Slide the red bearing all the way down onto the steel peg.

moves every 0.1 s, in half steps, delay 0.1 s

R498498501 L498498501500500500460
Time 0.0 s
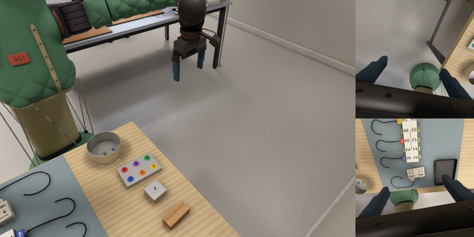C542 R388590309500600500430500429110e264556314 L512612433500600500430500429110e514574559

L495498498500502500460
L487500493499508498460
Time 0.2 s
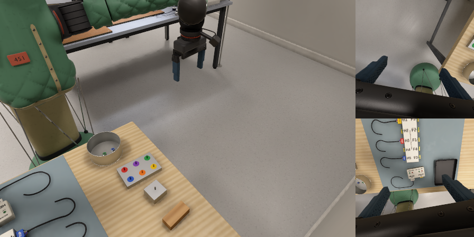C542 R388590309500600500430500429110e264556314 L512612433500600500430500429102e514574559

L474504480497512499460
R499496503 L458508466497514499460
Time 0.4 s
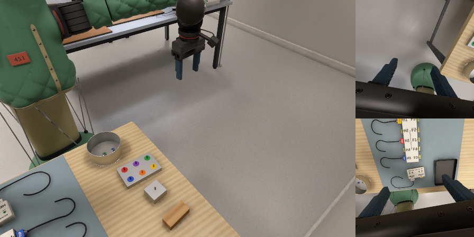C542 R388590309500600500430500429110e264556314 L509613431500600499426500433051e515574557

L442512453497514499460
R498498501 L430514444497516499469e513490433
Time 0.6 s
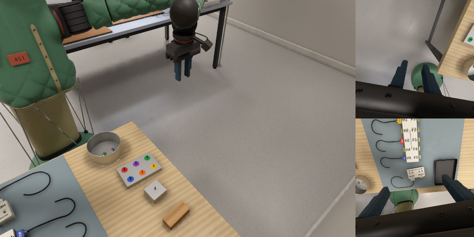C542 R389590309500600500430500429110e264556314 L505614428501600499423500436020e515574555

L424516440497516499500e512488427
L421516439497518499500e511492420
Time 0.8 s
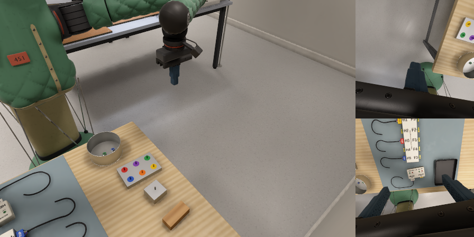C542 R389590309500600500430500429110e264556314 L495617419501600498419500442000e517572545

L424516440497518499500e510498418
L423518438496518497500e508496415
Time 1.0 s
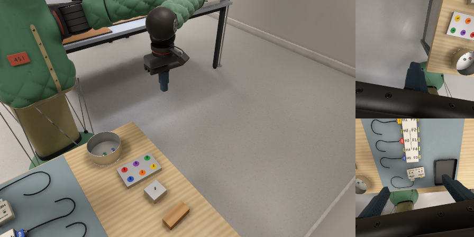C542 R388591309500600500430500429110e264556314 L489618414501600497416500446000e517572541

L424518440496518497500
L426516439497518499500
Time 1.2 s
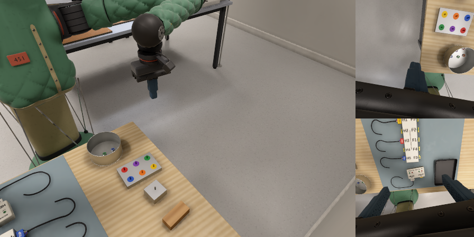C542 R388591308500600500430500429110e264556314 L479621406502600496412500453000e518570528

L423516438496518500500
L424516440496518500500e496502410
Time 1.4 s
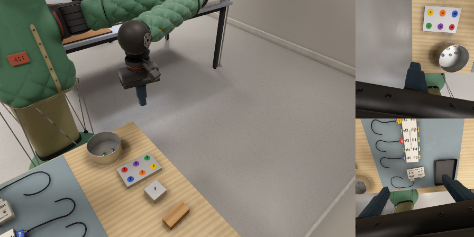C542 R388591308500600500430500429110e264556314 L472623400502600495409500458000e518571523

L425520442496518500500e492498410
L428522443497516499500
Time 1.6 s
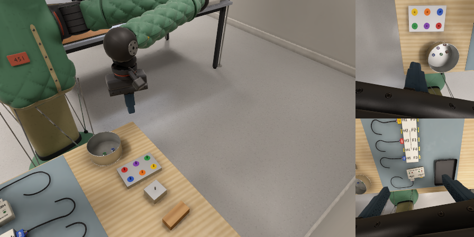C542 R388591308500600500430500429110e264556314 L464625393502600494406500465000e518570513

L430530444497516499500
L431540445497514499500
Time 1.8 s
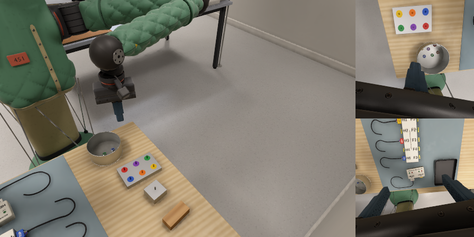C542 R388591308500600500430500429110e264556314 L454629385502600493404500472000e516571499

L443546455497512499500
L456548467497510499500e489522438
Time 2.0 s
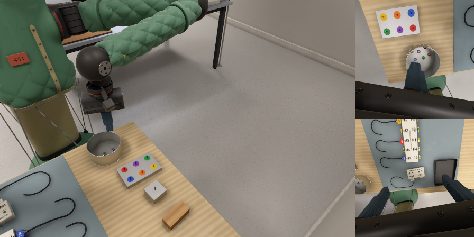C542 R388591308500600500430500429110e264556314 L447634380502600492403500476000e514573490

L472540481e492520459
L484524490498502501500
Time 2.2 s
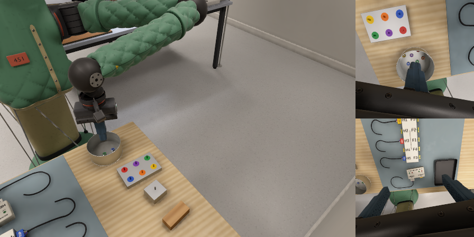C542 R388591308500600500430500429110e264556314 L444639377502600492402501478000e514574488

L492512497
R500496504
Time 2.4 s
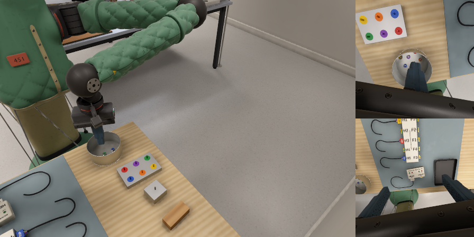C542 R388591308500600500430500429110e264556314 L443641376502600491402500479000e513575485

L499500503
hold
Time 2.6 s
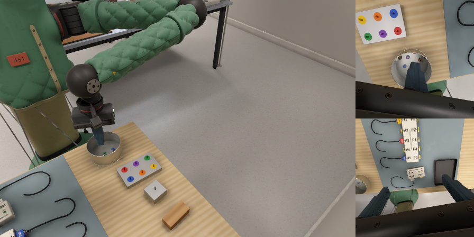C542 R388590309500600500430500429110e264556314 L443641376502600491402500479000e513576485

hold
hold
L500496504
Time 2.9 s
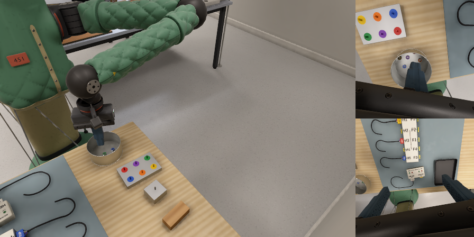C542 R388591309500600500430500429110e264556314 L443642376502600491402500479000e513576485

L501494506
hold
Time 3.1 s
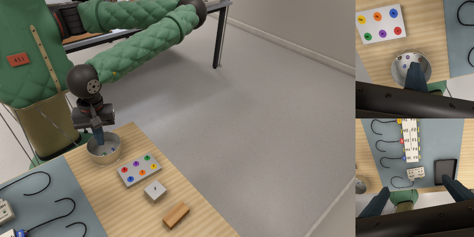C542 R388591309500600500430500429110e264556314 L443641377502600491402500479000e513576485

hold
hold
L497504508500498500500
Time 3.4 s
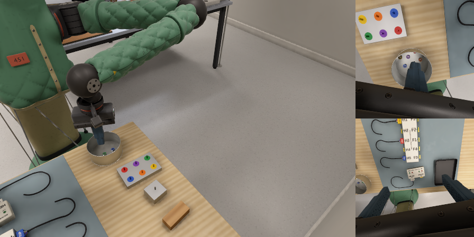C542 R388591309500600500430500429110e264556314 L443641377502600491402500479000e513576485

L496516513499494498500
L495534516499492498500
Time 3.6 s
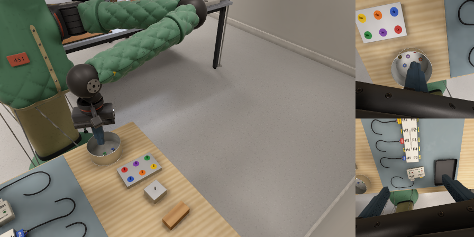C542 R388591309500600500430500429110e264556314 L443642377502600491403500478000e513576485

L495550516498494501500
L497562511
